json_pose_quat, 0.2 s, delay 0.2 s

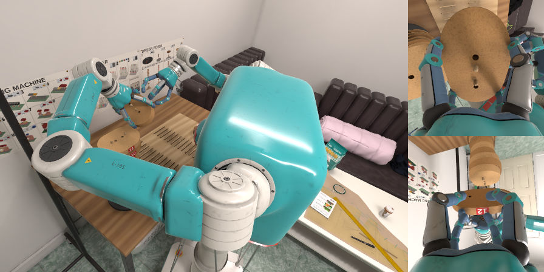R 404 -179 465, 40 70 -60, -35 72 60, 49, tips 0 -31 123, 31 0 122, 0 31 123, -33 0 123. L 428 -106 444, -27 -54 -80, 35 -83 44, 124, tips 0 69 124, 70 0 123, 0 -68 123, -68 0 124. Base. Camera 58 477 917, 13 -75 -65, -95 -28 13
{"right": {"position": [0.404, -0.179, 0.465], "rotation": [0.260, -0.091, 0.889, 0.365], "gripper": 0.049, "thumb": [0.000, -0.031, 0.123], "index": [0.031, 0.000, 0.122], "middle": [0.000, 0.031, 0.123], "ring": [-0.033, 0.000, 0.123]}, "left": {"position": [0.428, -0.106, 0.444], "rotation": [0.260, 0.939, 0.134, -0.183], "gripper": 0.124, "thumb": [0.000, 0.069, 0.124], "index": [0.070, 0.000, 0.123], "middle": [0.000, -0.068, 0.123], "ring": [-0.068, 0.000, 0.124]}, "base": [0.000, 0.000, 0.000]}

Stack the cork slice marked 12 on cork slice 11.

{"right": {"position": [0.403, -0.237, 0.402], "rotation": [0.214, 0.034, 0.926, 0.308], "gripper": 0.051, "thumb": [0.000, -0.033, 0.123], "index": [0.032, 0.000, 0.122], "middle": [0.000, 0.033, 0.123]}, "left": {"position": [0.432, -0.094, 0.444], "rotation": [0.233, 0.957, 0.051, -0.167], "gripper": 0.108, "thumb": [0.000, 0.026, 0.124], "index": [0.003, 0.000, 0.117], "middle": [0.000, -0.001, 0.114], "ring": [-0.002, 0.000, 0.115]}}
